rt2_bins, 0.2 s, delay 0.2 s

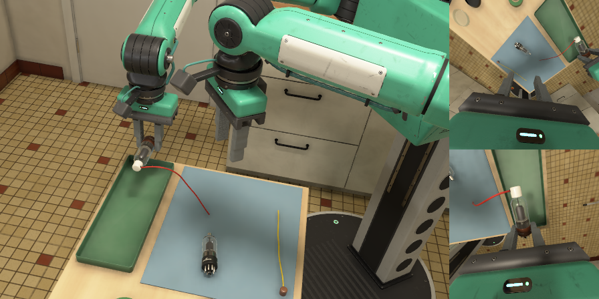R 679 -94 110, -1 0 -100, 79 -61 -1, 29. L 622 141 276, -1 0 -100, 0 -100 0, 45. Camera 916 653 755, -38 -67 -64, -90 43 8

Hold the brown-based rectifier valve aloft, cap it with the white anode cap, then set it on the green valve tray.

0 131 126 112 128 128 128 255 128 128 128 128 128 128 151
